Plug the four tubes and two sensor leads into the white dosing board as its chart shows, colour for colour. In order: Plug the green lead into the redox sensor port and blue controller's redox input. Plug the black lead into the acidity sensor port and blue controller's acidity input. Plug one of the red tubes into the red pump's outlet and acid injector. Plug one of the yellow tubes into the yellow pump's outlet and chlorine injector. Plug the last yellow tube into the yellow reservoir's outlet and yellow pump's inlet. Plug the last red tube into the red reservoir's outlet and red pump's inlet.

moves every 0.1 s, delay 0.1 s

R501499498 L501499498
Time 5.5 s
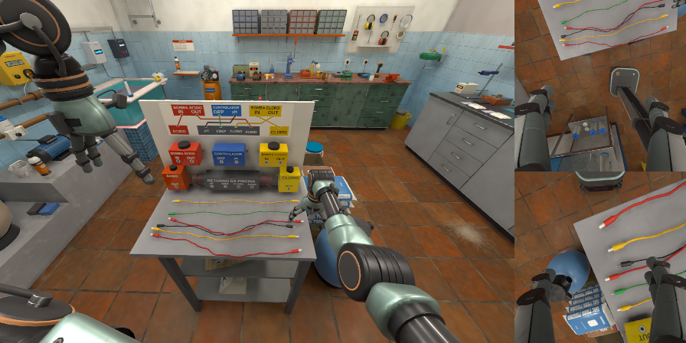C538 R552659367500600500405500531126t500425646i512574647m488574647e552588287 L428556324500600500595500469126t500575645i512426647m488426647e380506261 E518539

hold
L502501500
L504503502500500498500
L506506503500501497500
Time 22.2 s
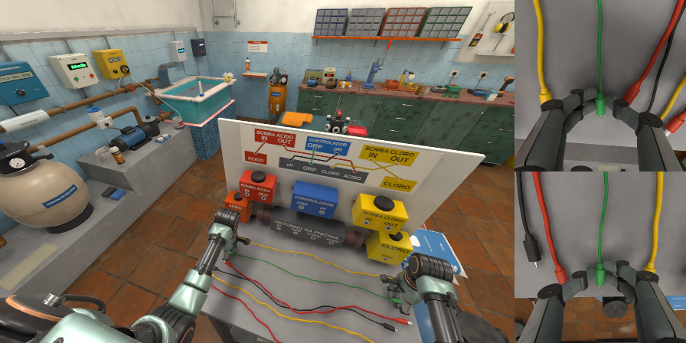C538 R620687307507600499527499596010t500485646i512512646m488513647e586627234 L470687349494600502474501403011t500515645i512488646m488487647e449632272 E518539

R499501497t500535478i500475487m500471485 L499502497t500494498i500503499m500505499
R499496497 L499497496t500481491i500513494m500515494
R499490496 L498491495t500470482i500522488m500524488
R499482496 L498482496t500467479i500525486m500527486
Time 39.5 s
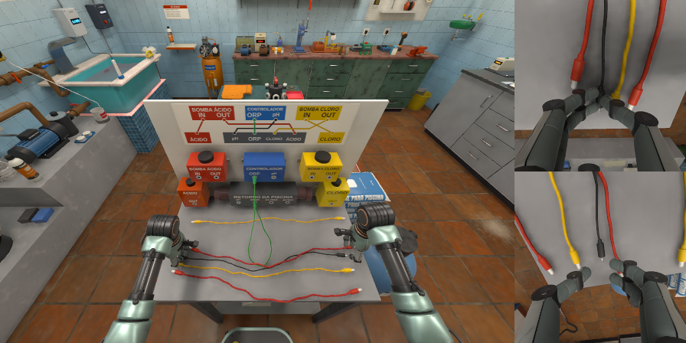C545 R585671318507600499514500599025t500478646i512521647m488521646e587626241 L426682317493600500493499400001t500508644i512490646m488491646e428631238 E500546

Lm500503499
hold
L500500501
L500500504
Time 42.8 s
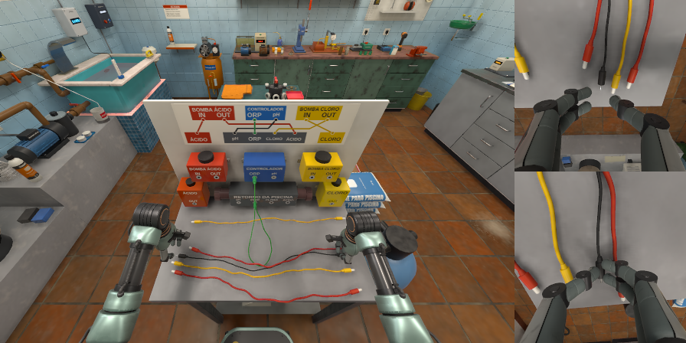C545 R581682319507600499507500600002t500492645i512510646m488511646e580629240 L421671319493600500493499400025t500522646i512480647m488480646e421629242 E500546

Rt500499501
Rt500503499i500498499m500498499
Rt500505498m500497499
Ri500497499
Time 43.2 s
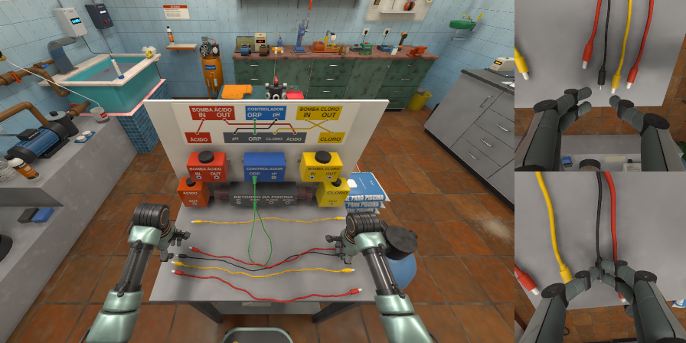C545 R581682319507600500507500600002t500490645i512509646m488510646e580629240 L421671319493600500493499400025t500522646i512480647m488480646e421629242 E500546

hold
R500500495
R499500490
R499500487
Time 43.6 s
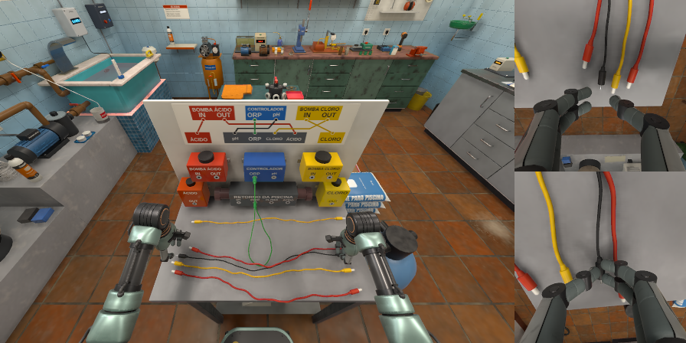C545 R581682319507600500507500600000t500492644i512509646m488509646e580629240 L421671319493600500493499400025t500522646i512480647m488480646e421629242 E500546

R500500488i500497499
R500500492
hold
R500501498
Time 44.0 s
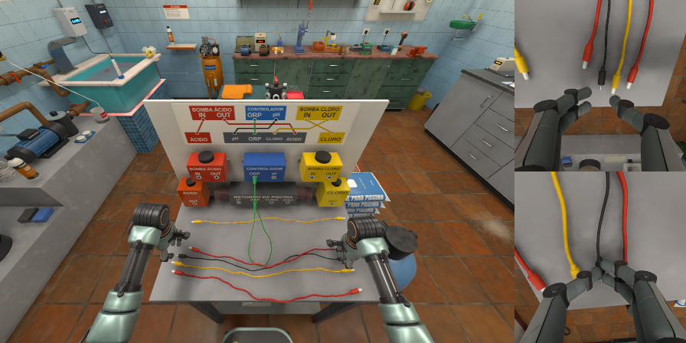C545 R581682315507600500507500600000t500493644i512509646m488509646e581629236 L421671319493600500493499400025t500522646i512480647m488480646e421629242 E500546

hold
R500499498t500501500
R500493499t500497501i500501500m500501500
R502486500t500491502i500507501m500507501
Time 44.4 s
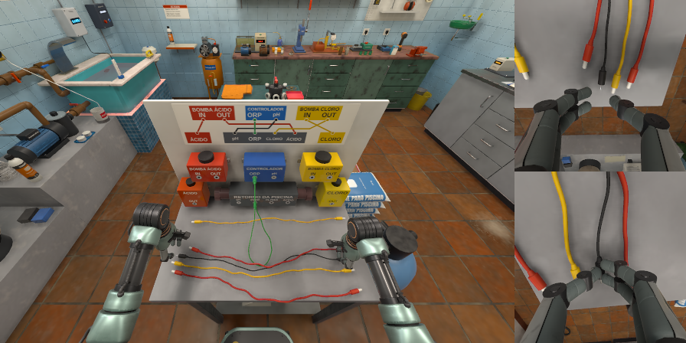C545 R581682315507600500507500600000t500493644i512509646m488509646e581629236 L421671319493600500493499400025t500522646i512480647m488480646e421629242 E500546

R506479500t500486502i500512501m500512501
R509477499t500488501i500511501
R511479499m500507500
R510483499
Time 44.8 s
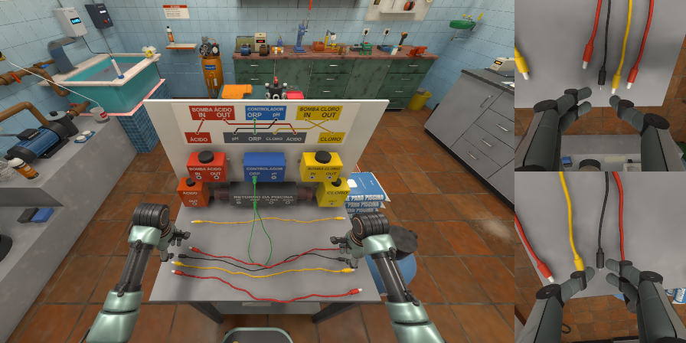C545 R582676315507600500507500600015t500483646i512516646m488516647e585627237 L421671319493600500493499400025t500522646i512480647m488480646e421629242 E500546

R506490499
R502496499
hold
hold
